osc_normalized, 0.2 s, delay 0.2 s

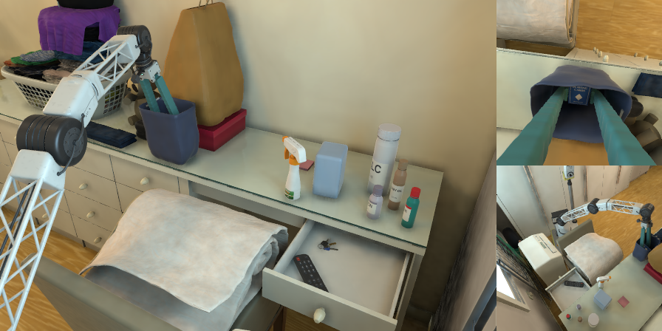R 998 686 283, 31 12 -94, -38 93 0, 71. Camera 319 -671 957, 54 67 -51, 77 -63 0

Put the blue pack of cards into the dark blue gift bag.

[-0.002, 0.002, -0.032, -0.003, 0.018, 0.000, 0.30]
